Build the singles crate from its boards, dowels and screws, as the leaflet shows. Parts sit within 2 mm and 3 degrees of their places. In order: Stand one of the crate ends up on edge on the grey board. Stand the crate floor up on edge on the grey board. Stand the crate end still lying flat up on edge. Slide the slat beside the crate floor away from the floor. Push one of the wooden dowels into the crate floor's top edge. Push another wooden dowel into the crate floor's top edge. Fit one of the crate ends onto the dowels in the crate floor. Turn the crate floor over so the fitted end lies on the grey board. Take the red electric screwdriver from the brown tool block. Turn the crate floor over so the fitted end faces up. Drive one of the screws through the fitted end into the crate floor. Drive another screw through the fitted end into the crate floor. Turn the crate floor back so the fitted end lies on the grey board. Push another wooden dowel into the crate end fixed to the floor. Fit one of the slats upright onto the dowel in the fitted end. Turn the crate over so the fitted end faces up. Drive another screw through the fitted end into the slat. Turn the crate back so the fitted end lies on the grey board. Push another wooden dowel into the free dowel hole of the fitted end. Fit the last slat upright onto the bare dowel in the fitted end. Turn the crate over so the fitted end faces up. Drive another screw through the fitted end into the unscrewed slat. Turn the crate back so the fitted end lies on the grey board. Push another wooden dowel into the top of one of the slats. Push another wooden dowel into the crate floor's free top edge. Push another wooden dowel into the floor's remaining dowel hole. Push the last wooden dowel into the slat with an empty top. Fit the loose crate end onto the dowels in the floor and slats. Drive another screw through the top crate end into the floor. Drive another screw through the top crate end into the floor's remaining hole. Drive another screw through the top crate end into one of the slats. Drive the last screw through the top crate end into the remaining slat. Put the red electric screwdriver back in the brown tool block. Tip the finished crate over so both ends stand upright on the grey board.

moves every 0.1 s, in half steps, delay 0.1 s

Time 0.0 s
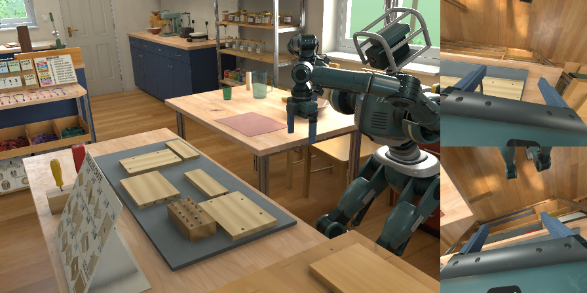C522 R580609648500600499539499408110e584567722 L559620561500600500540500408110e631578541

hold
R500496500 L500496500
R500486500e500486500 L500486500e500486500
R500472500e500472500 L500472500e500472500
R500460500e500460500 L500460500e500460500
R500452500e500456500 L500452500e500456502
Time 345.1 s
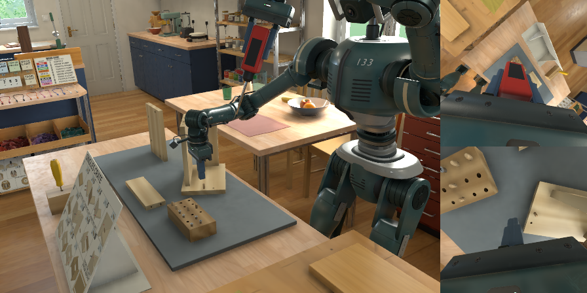C522 R474656567503600500461501592000e518611626 L517540493466594490412472538042e600511467

B500499529
R502498500 B500499541
B500500553
B500500562
B499499569
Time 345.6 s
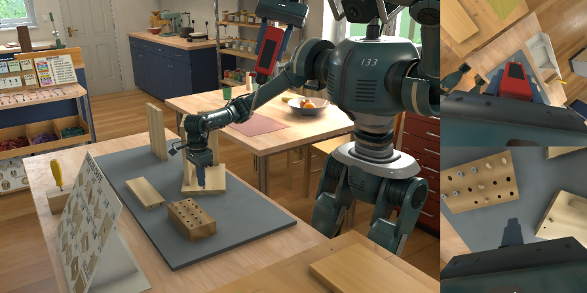C522 R475656547503600501448501586000e509610609 L528540480468594485407472525042e616511466

R500500500 B499499574
B500499577
B500500578
B500500577
B500500574
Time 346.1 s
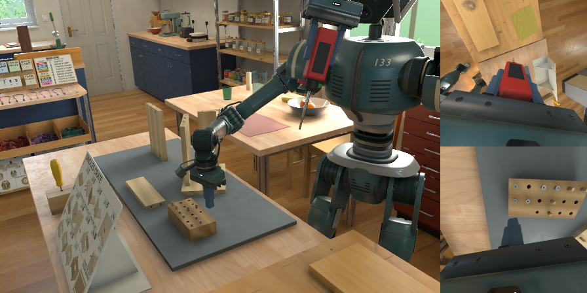C522 R484656512502600501429501570000e501610584 L551540461473594478404472501042e638511468

B500499568
B499499560
B499499550
B500500540
B500500528
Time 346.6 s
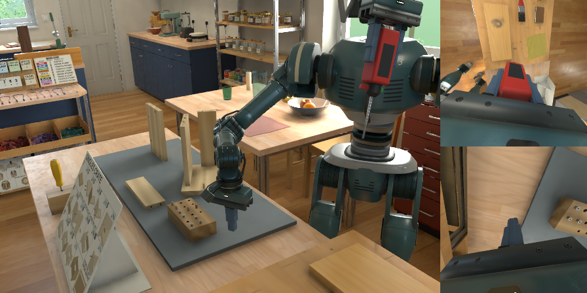C522 R500656482502600502414501551000e500610556 L578540448479594472406472479042e660511476

B500500515
hold
hold
hold
hold
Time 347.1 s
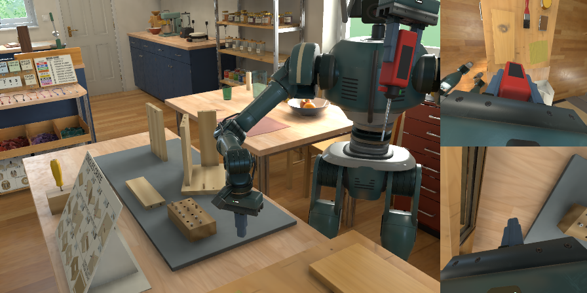C522 R505656476502600502412501547000e501610550 L584540446480594471408472474042e665511478

hold
hold
R486496518504510501540
R469492538507522505540
R451490561511534509540
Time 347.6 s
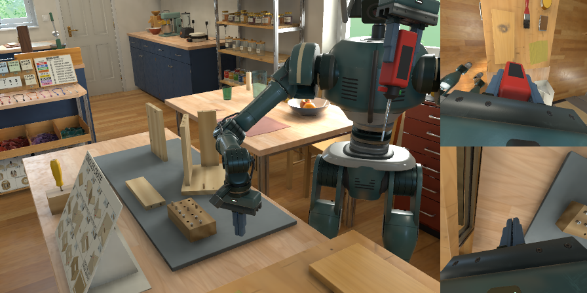C522 R503655479501600504414499551006e500610550 L584540446480594471408472474042e665511478

R441488576514542512540e470478550
R434488583514548514540e465468555
R432490585514550516540e465460557
R433492587514548518540e469458556
R433496587512548519540e477464555
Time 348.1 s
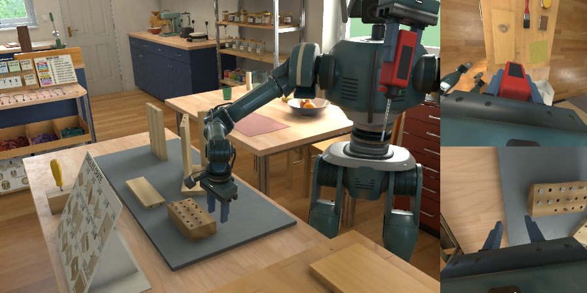C522 R487652499493598517442482580051e492604564 L584540446480594471408472474042e665512478

R432498585511548521537
R430500586511548521500
R432502585511546523500
R432504585509546525500
R432506585508546527500
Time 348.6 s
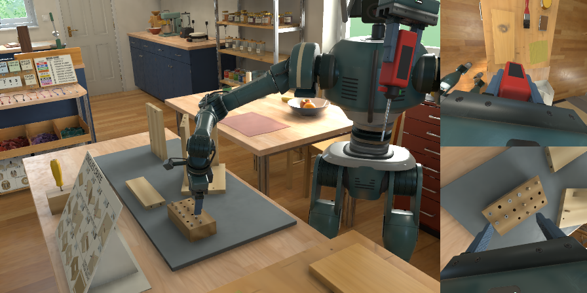C522 R469652522484594531486466593092e488595578 L584540446480594471408472474042e665511478

R432508585508544527500
R432512585508544527500
R432514585506542529500
R434516585504542532500
R434518583504540532500
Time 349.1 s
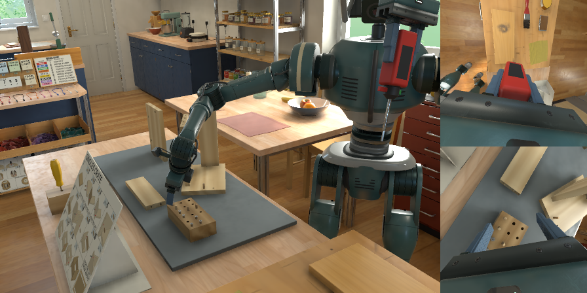C522 R451655545476586545533464587092e487588588 L584540446480594471408472474042e665511478

R434520583504538534500
R436522583502538534500
R436524583503538536500
R436526581501536536500
R438530579501532536500
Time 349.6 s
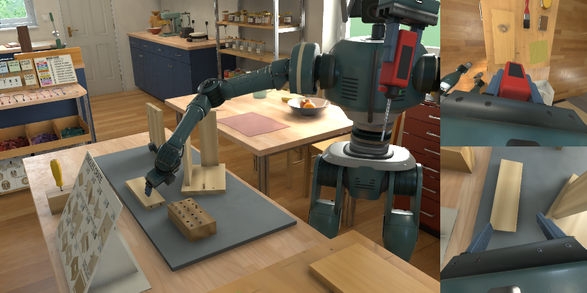C522 R434661567470576558571478566092e487586592 L584540446480594471408472474042e665511478

R441528574501530536500
R451524561500526530500
R464518545499518522500
R481512523500508512500
R495504507
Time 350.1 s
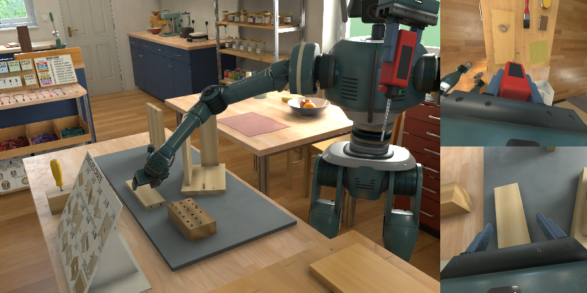C522 R421667584465567565588499548092e488592591 L584540446480594471408472474042e665511478

hold
R502500500500500500500
R500502498
R497506492
R496512484
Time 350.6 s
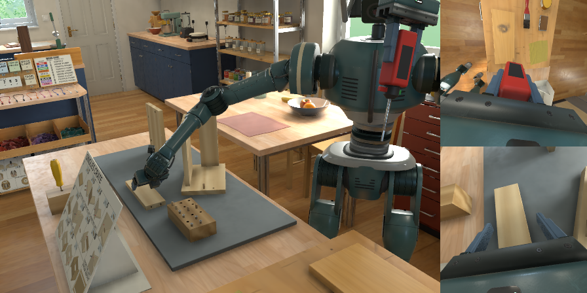C522 R421668584465567566588500547092e489593591 L584540446480594471408472474042e665511478

R496518484
R498522486498500500500
R499524492
R499524496
R500522500
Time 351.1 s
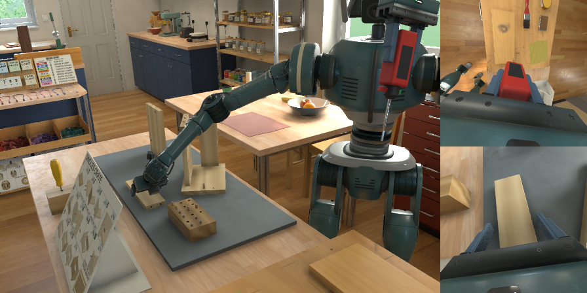C522 R420673581465567565588500547092e490598586 L584540446480594471408472474042e665511478

R498516500
R500510500
hold
hold
R500500500500500500460
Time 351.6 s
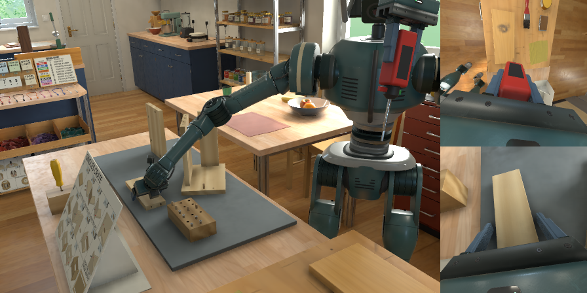C522 R420676581465567565588500547092e491601584 L584540446480594471408472474042e665511478

R500500500500500500460
R500500500500500500460
R500500500500500500460
R500500500500500500490
R500500500500500500490
R500500500500500500490
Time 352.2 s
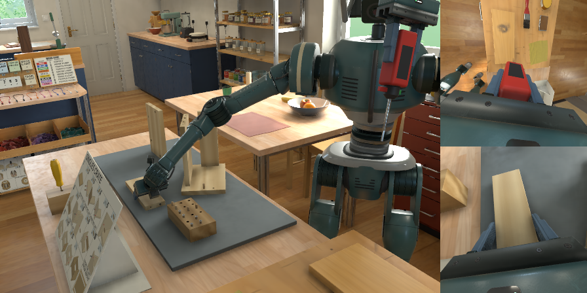C522 R420676581465567565588500547075e491601584 L584540446480594471408472474042e665511478

hold
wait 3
R500494500 L497502508500504500500
R500484500 L492506519502508500500
R500470502 L487508528504512499500
R500460502 L486510534504516499500
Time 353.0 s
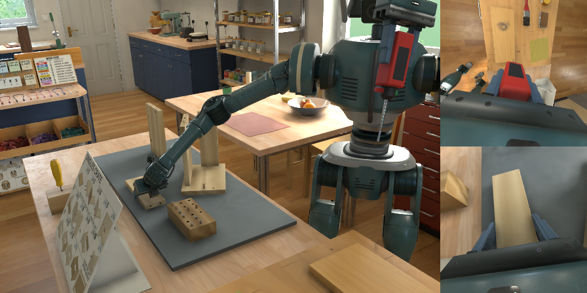C522 R420674580465567565588500547075e490600584 L583541449479594473407473477042e665511478

R500456500502498500500 L483514543504520499500
R499458496503496496500 L480518549504522499500
R496460488506486485500 L478518551504524499500
R495462480509478475500 L478518551506524499500
R497464476514470468500 L478518551506524499500
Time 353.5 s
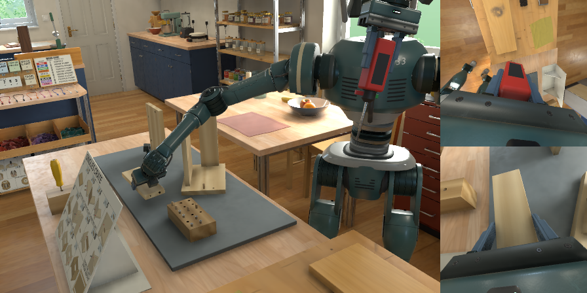C522 R419664579465568564584492554075e488593589 L578545461475595481404474494042e664513477

R501464474515464462500 L477518553504524501500
R509464473515462460500 L477518553504524501500
R515464474515462460500 L479518553504524501500
R523464477515462460500 L478518551504524501500
R529464478515462460500 L478518551504524503500
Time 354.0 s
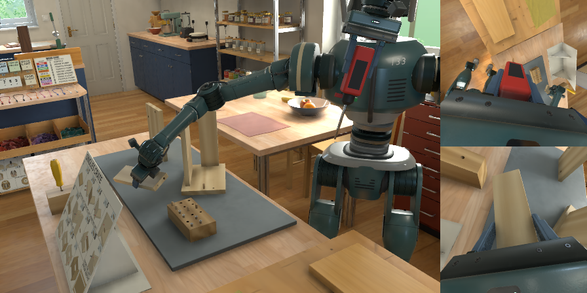C522 R421654572469572562553459574075e487588588 L572551475472595490405473515042e661514476

R536464481515462460500 L478518551504524503500
R542466482515462460500 L479518553502524504500
R549466488515462460500 L479518553502524504500
R555468489515462460500 L478518551502524504500
R559468492513462460500 L478516551502524504500
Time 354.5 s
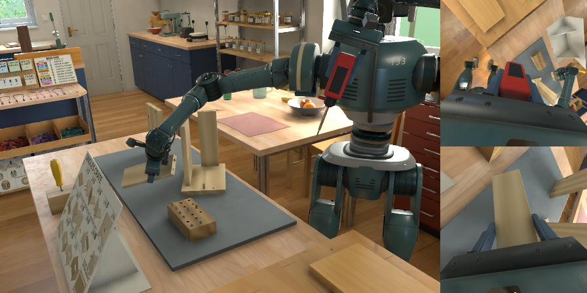C522 R432645567475575562505438578075e486580592 L566556488468595500411470534042e657517474

R564468496513462458500 L478518551503524506500
R570468499513462458500 L479518553503524506500
R575468502513462458500 L479518553503524506500
R577468506511462458500 L478516551503524506500
R578470508511462458500 L478516551503524508500
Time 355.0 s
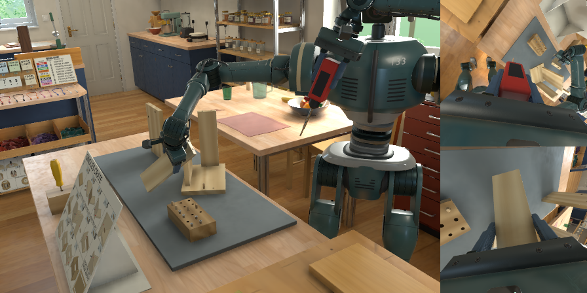C522 R450637566481577562455438564075e486570597 L560561502465593509422465552042e651520473

R578472512510462456500 L478518551503524508500
R579472518510464456500 L478518551503522508500
R576474524510464456500 L478516551503522508500
R570474527510464456500 L479516553501524508500
R561476534508464455500 L479518553501524508500
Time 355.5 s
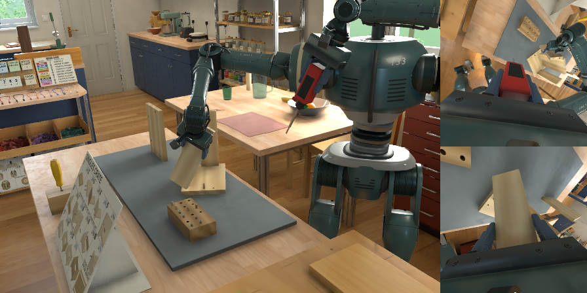C522 R470630571489577563416460535075e488557602 L554566516462590520438459567042e644523473

R550478540508466455500 L478518551501522510500
R530484546506470457500 L478516551501522510500
R514492547505474459500 L480514549501522510500
R503506538504480469500 L481514543501518508500
R497520525504488481500 L485512536501516508500
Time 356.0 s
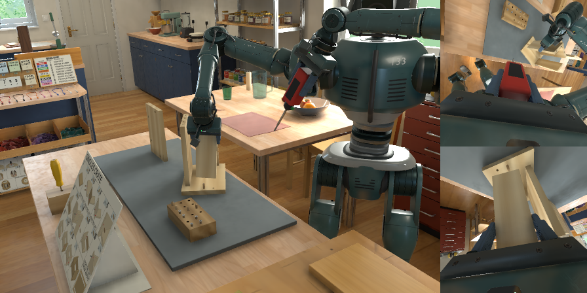C522 R479626582501575566400495507075e493544606 L549571530459587528456454577042e635527474

R496526513503494492500 L488510530503512506500
R499524504 L491506521502510504500
R502514500 L495502511501506504500
hold
L502498500
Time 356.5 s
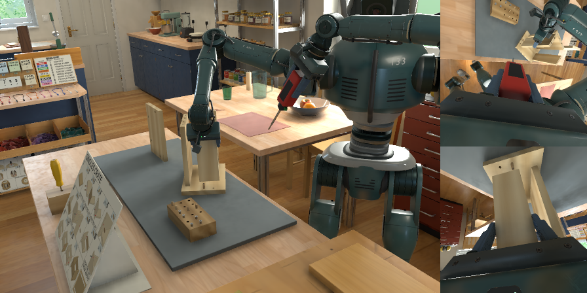C522 R479632584503574567400501503075e492546605 L546573536458585533465452581042e630530475

R500498500
hold
R498502496
R497504492498498502500
R497508492
R499508494500498502500
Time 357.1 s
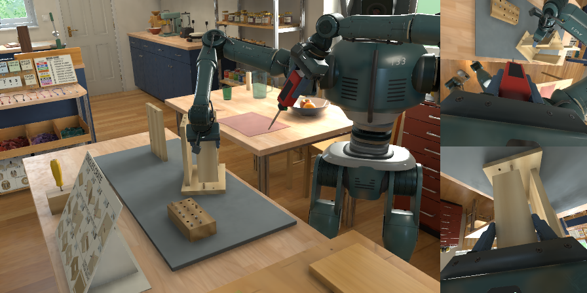C522 R478632583501575566400500502075e492546605 L546573536458585533465452580042e631530475

R499508496
R500508498
R500508500
R500508500
R500508498
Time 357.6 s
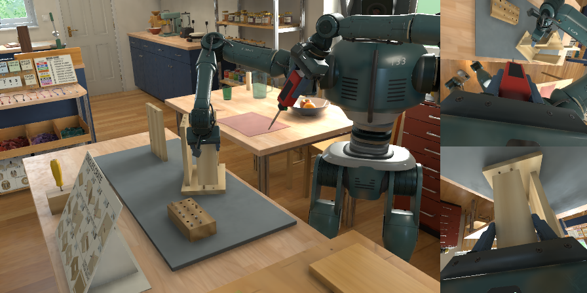C522 R478635582501574567400500502075e491549604 L546573536458585533465452581042e631530475

R500508498
R500508500498500500500
hold
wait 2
R500512500
R500520500
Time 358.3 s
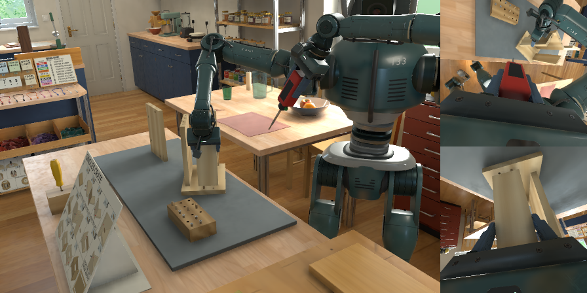C522 R478635582501574567400499502075e490549604 L546573536458585533465452580042e631530475

R500524500
R498526500496500499500
R498526500
R500526500
R500528500496500499500
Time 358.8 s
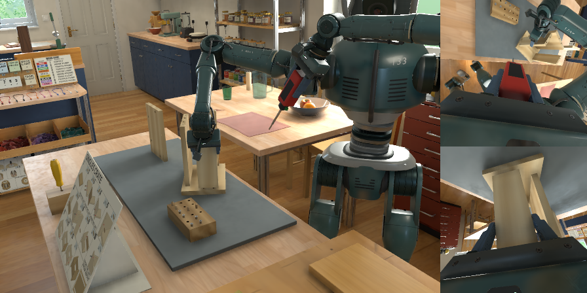C522 R478638582501574567400499502075e490551603 L547573536458585533465452580042e631530475

R500530500
R500530500494500497500
R500530500
R500532500
R500534500
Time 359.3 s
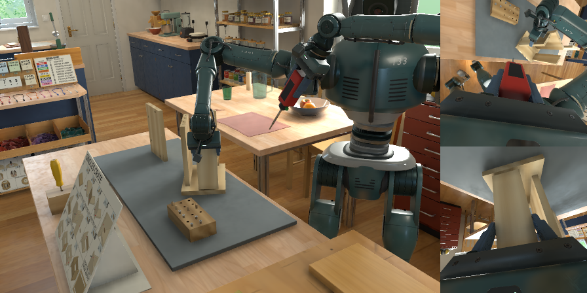C522 R478639582501574567400499502075e489552603 L547573536458585533465452580042e631530475

R500534500
R500534500
R500536500491500495500
R500538498
hold
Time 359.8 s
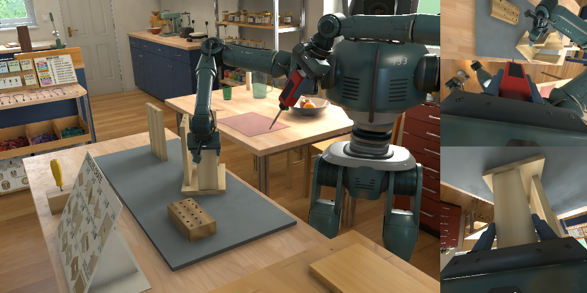C522 R478639582501574568400499502075e489553603 L547573536458585533465452580042e631530475

hold
hold
hold
R500536500
R500534498
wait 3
R500526500492498497500
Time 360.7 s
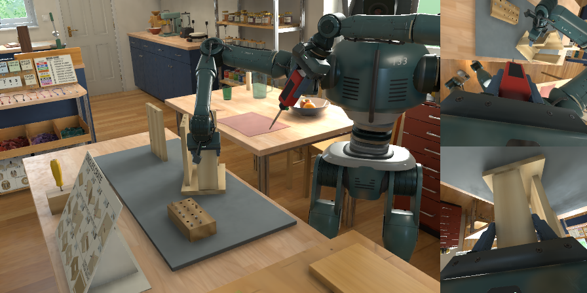C522 R478640582501574568400499503075e489553603 L547573536458585533465452580042e631530475

R500518500
R500510500494498499500
R500502500
R500496500496498501500
R500492500498498500517
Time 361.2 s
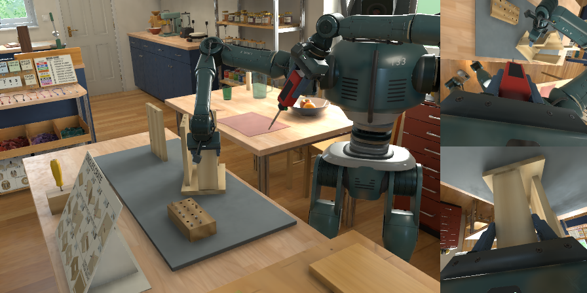C522 R478640582501575567400499502075e489552603 L546573536458585533465452580042e631530475

hold
R500492498
hold
hold
hold
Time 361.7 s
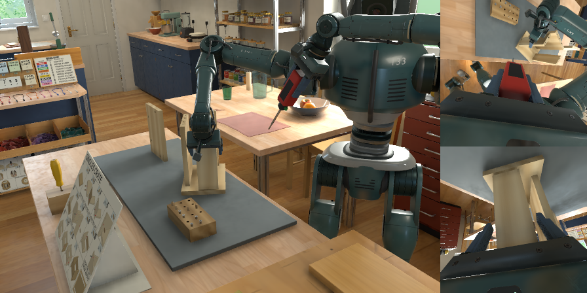C522 R478638582501575566400499502092e490551603 L546573536458585533465452581042e631530475

hold
R501488490
R499472476
R499460464
R503458459
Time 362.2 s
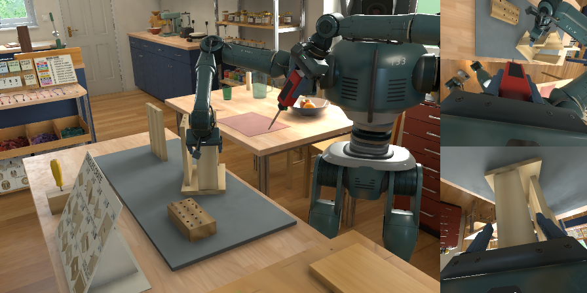C522 R478634579501575566400499501092e490551603 L546573536458585533465452581042e631530475

R511472462
R522494471498502500500
R544524478
R562546484498500500500
R576560492498500500500
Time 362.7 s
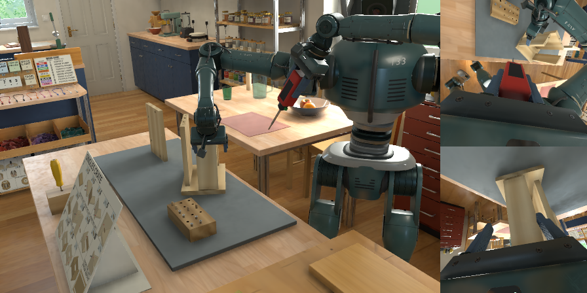C522 R485633571501576565400499502092e488556602 L546573536458585533465452581042e631530475

R579564502496500502500
R578564514
R576560528500502500500
R571552547504502499500
R565542562508500501500
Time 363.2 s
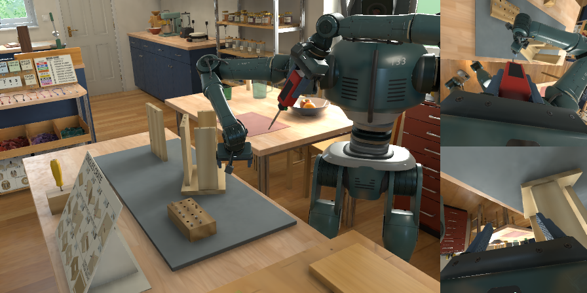C522 R505649574500576565400498503092e486567599 L546573536458585533465452580042e631530475

R554530574518500500500
R542518577526500501500
R529506565528498500500
R518498544526498501500
R509496521516500500500
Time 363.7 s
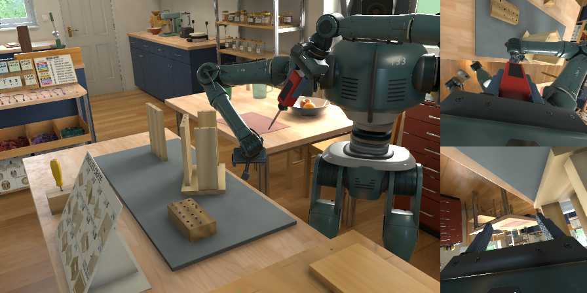C522 R517655592499562578400497501092e487573599 L546573536458585533465452581042e631530475

hold
R500500500502500500500
hold
hold
B500500499
